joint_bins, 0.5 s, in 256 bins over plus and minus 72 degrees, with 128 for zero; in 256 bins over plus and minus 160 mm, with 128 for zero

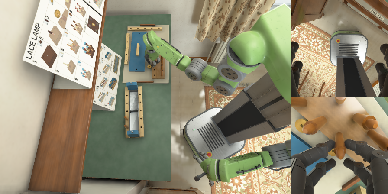R joints 65 -6 67 42 135 128 -36, 292 -611 80, 0 0 -100, -26 97 0, 13, tips 18 -14 147, 18 15 148, -18 14 147, -18 -14 147. L joints -16 -55 95 80 105 164 -149, 373 118 177, 0 0 -100, 0 -100 0, 126, tips 18 74 147, 18 -74 147, -18 -74 147, -18 74 147. Torso joints 753. Base. Camera 559 -8 1213, -9 -33 -94, -88 46 -8

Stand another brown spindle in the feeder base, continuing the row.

128 128 128 128 128 128 128 25 128 125 128 128 131 128 128 123 128 128 134 128 128 128 128 128 128 128 128 255 128 128 128 128 128 128 128 128 128 128 128 128 128 128 128 128
